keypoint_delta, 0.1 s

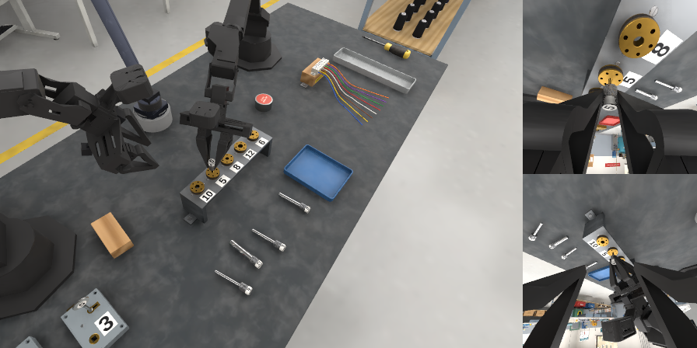R -171 429 367, 50 83 26, -43 -2 90, 56. L -70 529 428, -11 83 -54, 98 -2 -22, 15. Camera 637, 6 79 61, 100 -8 0

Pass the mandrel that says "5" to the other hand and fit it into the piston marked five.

R500500500 L500511500496499501505499499
